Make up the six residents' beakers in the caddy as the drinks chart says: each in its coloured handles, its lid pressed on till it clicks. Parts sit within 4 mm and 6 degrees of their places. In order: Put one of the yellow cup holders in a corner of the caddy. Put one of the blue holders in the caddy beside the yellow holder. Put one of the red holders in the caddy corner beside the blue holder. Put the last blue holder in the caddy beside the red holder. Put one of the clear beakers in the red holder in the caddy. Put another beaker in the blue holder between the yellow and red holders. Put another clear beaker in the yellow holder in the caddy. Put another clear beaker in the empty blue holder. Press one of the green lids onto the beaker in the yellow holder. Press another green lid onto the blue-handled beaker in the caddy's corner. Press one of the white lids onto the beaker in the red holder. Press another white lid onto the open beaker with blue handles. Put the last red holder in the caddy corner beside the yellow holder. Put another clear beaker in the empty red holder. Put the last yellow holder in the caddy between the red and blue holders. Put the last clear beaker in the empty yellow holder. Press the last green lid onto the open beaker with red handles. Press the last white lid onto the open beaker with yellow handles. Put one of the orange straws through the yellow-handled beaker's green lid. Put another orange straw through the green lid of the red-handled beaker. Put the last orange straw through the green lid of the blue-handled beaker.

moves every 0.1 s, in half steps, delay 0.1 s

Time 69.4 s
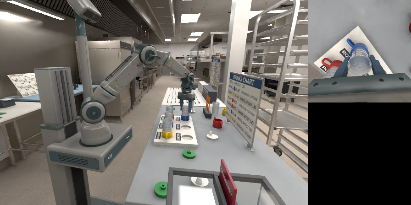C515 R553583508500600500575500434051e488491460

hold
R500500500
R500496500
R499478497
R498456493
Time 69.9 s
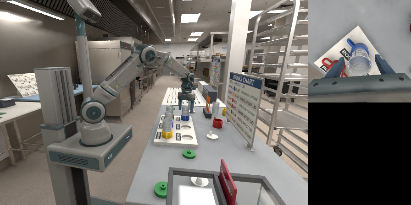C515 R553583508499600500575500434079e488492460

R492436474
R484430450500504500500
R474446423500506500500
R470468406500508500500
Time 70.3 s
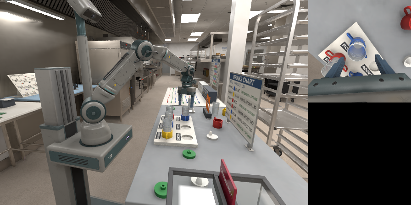C515 R551570500500600500574500432079e480482453

R470486398500508500500
R468494398500508500500
R467498397500510500500
R467500397500510500500
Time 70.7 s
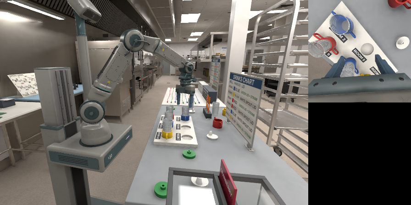C515 R545567481500600500570500429079e472475445

R467500397499510502500
R467500395499510502500
R469500396500512500500
R467498397500512500500
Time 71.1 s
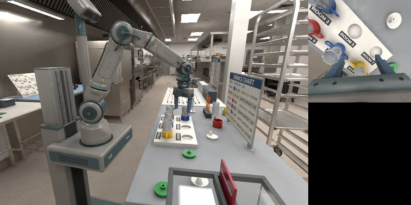C515 R538567458500600500564500423079e462470437

R467498397499512502500
R467500397499512502500
R468500398498512499500
R467500397498512499500
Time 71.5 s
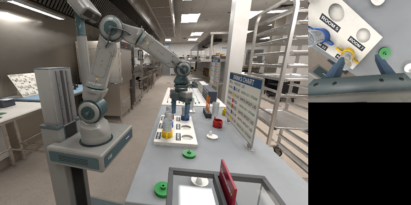C515 R530567432500600501556501417079e453466430

R467500397500512500500
R469502396500510500500
R468508398499510502500
R468516399499512502500
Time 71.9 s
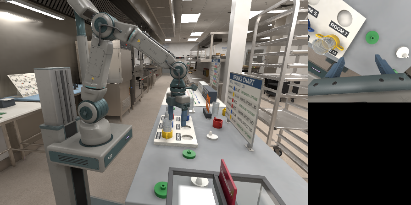C515 R524567412500600501550500413079e449465427

R469528402498512499500
R468538404498510499500
R468542404500510500500
R470544405500510500500
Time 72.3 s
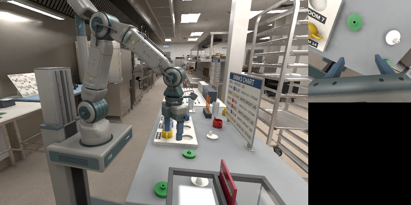C515 R516574388500600500541500409079e452467419

R472544405498510499500
R470544406498508499500
R471546409500508500500
R473548416500508500500
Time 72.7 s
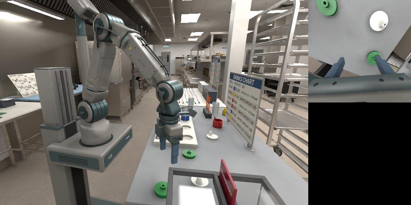C515 R510584367500600501535500406079e458471409

R482546438
R488538462498502499500
R495522483
hold
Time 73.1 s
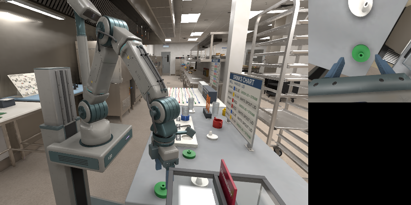C515 R506592356500600501532501405079e462475403

hold
hold
hold
hold
R500512500
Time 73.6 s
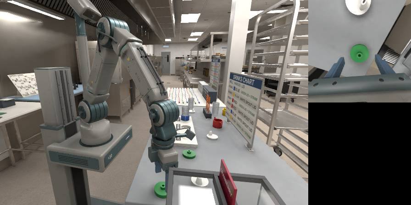C515 R506593355500600500532500405079e462475402

R500524500
R500532500
R499534502
R500530500
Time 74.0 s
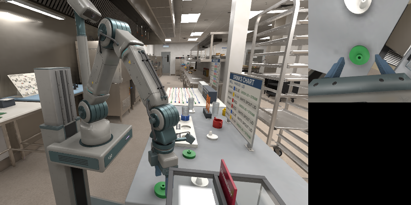C515 R506599355500600500532500405079e465478399

R500524500
R500514500
R500506500
R500504500
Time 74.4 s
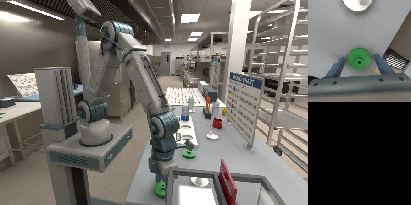C515 R506603355500600500532500405079e467479398

R500502500
hold
hold
R500500500499500502468
hold
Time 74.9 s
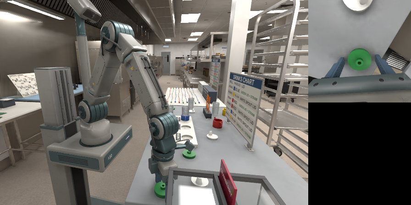C515 R506603355500600500532500405079e467479398

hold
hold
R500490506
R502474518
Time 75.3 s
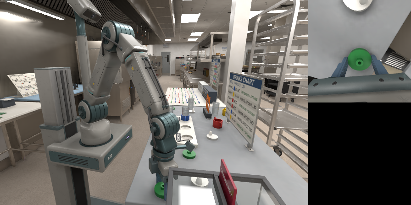C515 R506603355500600500532500405058e467479398

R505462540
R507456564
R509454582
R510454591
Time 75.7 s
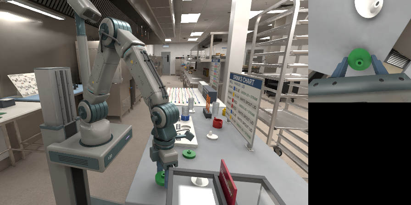C515 R507595366500600500532500405059e461473409

R511456593
R511458593
R511458593
R511458593
